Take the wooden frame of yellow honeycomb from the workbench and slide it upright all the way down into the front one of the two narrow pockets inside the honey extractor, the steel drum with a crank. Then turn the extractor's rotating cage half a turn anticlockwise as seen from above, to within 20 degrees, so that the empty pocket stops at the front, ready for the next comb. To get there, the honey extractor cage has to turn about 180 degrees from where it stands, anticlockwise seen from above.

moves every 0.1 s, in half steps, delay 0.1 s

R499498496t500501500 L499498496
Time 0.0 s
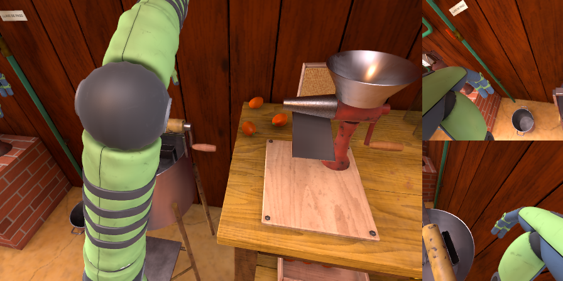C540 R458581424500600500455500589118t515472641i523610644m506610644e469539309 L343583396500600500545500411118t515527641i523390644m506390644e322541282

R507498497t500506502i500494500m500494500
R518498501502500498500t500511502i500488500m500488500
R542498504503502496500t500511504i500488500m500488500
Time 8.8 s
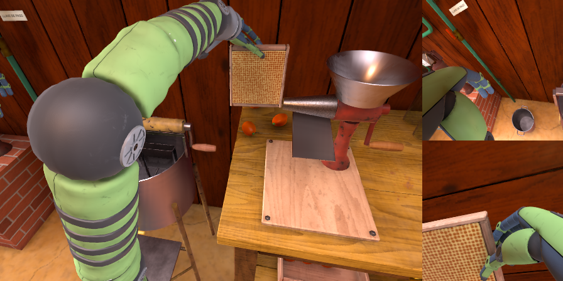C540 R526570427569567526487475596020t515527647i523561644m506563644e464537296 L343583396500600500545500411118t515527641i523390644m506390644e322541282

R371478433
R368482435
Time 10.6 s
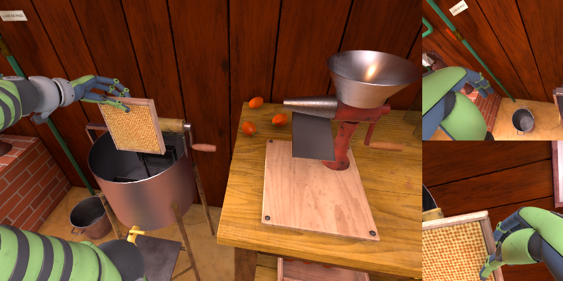C540 R426593397570566527489473596020t516526647i523561644m506562644e419542267 L343583396500600500545500411118t515527641i523390644m506390644e322541282

R415604497e458494552
R434608496e458498552
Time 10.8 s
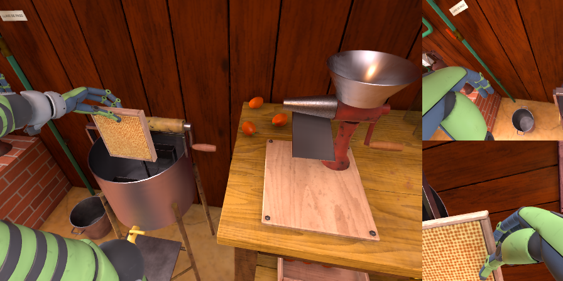C540 R417601397570566527489473596020t516526647i523561645m506562644e414542270 L343583396500600500545500411118t515527641i523390644m506390644e322541282

R456602497500500502500e456502546
R476592496e452508535
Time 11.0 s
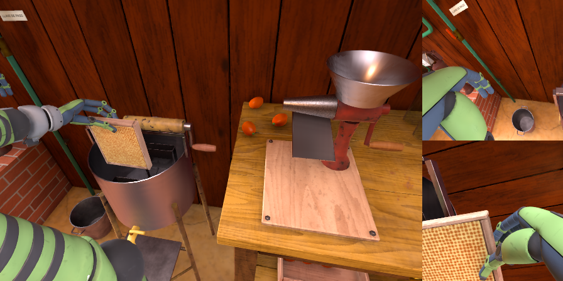C540 R412611397570566527489473596020t516526647i523561645m506562644e410541275 L343583396500600500545500411118t515527641i523390644m506390644e322540282

R488572498t502538494m500485493e452512521
R496556497e458514512
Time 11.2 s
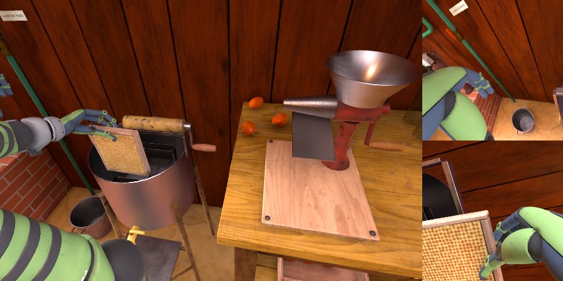C540 R410619397570566527489473596020t517526647i523561645m506562644e406542278 L343583396500600500545500411118t515527641i523390644m506390644e322541282

R498534498
hold
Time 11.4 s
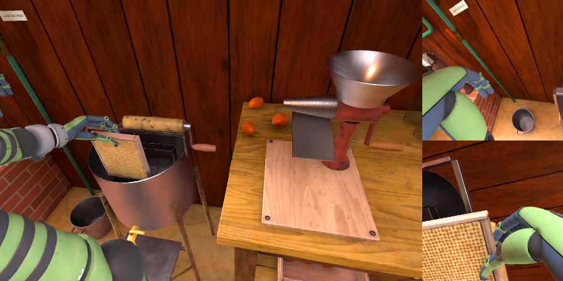C540 R410624397570566527489473596020t516527647i523561645m506562644e402543279 L343583396500600500545500411118t515527641i523390644m506390644e322541282

hold
hold
